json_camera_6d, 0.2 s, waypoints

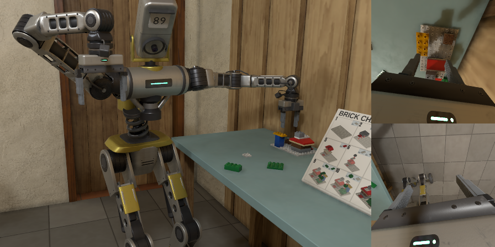R -231 -70 955, -1 97 23, -84 12 -54, 110. L 499 6 1646, -1 97 23, 95 -6 31, 62. Base. Camera 497, 1 -97 -23
{"right": {"position": [-0.231, -0.070, 0.955], "rotation": [0.548, 0.196, -0.813, -0.836, 0.120, -0.535], "gripper": 0.110}, "left": {"position": [0.499, 0.006, 1.646], "rotation": [-0.320, -0.221, 0.921, 0.947, -0.064, 0.314], "gripper": 0.062}, "base": [0.000, 0.000, 0.000]}

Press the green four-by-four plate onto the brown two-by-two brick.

{"right": {"position": [-0.231, -0.069, 0.955], "rotation": [0.548, 0.196, -0.813, -0.836, 0.120, -0.535], "gripper": 0.110}, "left": {"position": [0.478, 0.008, 1.598], "rotation": [-0.218, -0.225, 0.949, 0.976, -0.042, 0.214], "gripper": 0.062}, "base": [0.000, 0.000, 0.000]}
